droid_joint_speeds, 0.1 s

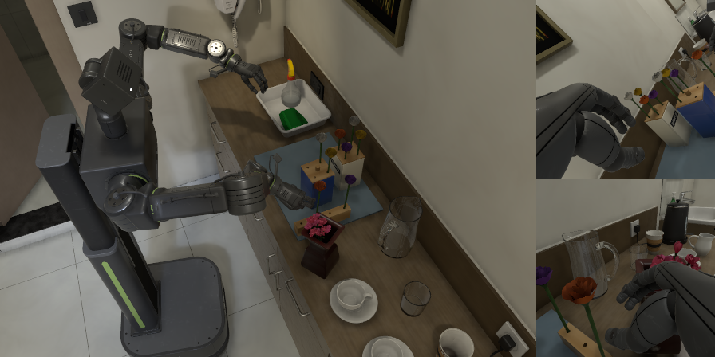R joints 106 15 -133 109 -140 81 9, 571 -79 211, 63 29 -72, 46 -89 5, 30, tips 12 18 105, 20 61 106, 5 61 105, -8 33 56, -18 33 50. L joints 28 99 -38 114 150 -21 -62, 484 337 327, 39 -31 -87, -68 53 -50, 24, tips 12 -21 105, 20 -58 105, 5 -57 105, -8 -34 55, -18 -33 50. Torso joints 749. Base. Camera 347 -972 1394, 7 64 -76, 99 -16 -4

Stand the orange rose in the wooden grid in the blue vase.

[-0.07, -0.12, -0.03, -0.24, 0.02, -0.12, -0.03, 0.69, -0.001, 0.052, 0.000, 0.000, -0.050, 0.000, 0.000, -0.050, 0.000, 0.000, 0.000, 0.000, 0.000, 0.000, 0.000, 0.00, 0.00, -0.01, 0.00, 0.01, 0.00, -0.01, 0.70, 0.000, 0.000, 0.000, 0.000, 0.000, 0.000, 0.000, 0.000, 0.000, 0.000, 0.000, 0.000, 0.000, 0.000, 0.000, 0.002, 0.000, 0.000, 0.00]
